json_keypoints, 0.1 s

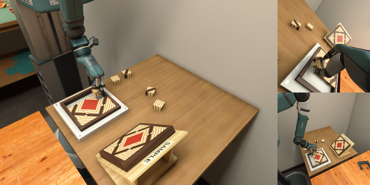R 387 -69 76, -1 -9 -100, 99 -11 0, 20, tips 15 22 124, 15 71 125, 7 44 65. Base. Camera 913 -381 575, -51 54 -67, 73 68 0
{"arm": {"points": [388.2, -57.4, 195.5, 366.9, -66.5, 76.0, 406.7, -70.9, 76.0], "thumb": [14.9, 22.4, 124.3], "index": [15.4, 71.3, 125.2], "middle": [6.5, 43.6, 65.2]}, "base": [0.0, 0.0, 0.000]}

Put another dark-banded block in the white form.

{"arm": {"points": [376.2, -52.2, 191.6, 361.1, -61.8, 72.2, 386.5, -64.6, 72.0], "thumb": [15.2, 28.7, 123.4], "index": [15.4, 65.1, 124.3], "middle": [6.5, 43.6, 65.1]}}
